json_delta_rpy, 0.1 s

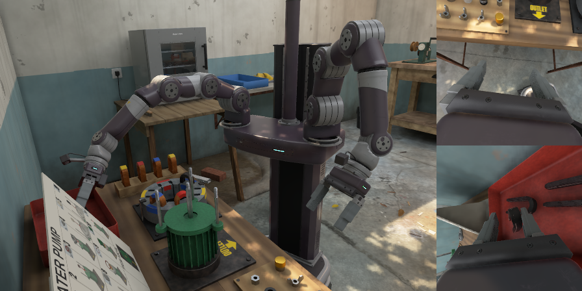R 743 -240 78, 71 37 -60, -13 -77 -63, 49. L 379 332 77, 59 -29 -75, -46 -89 -2, 94. Base. Camera 1074 573 532, -72 -61 -35, -63 77 -5

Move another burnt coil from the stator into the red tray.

{"right": {"position": {"x": -6.3, "y": -3.0, "z": 7.6}, "rotation": {"roll": -0.1, "pitch": 0.2, "yaw": 0.0}, "grip": 0.52}}
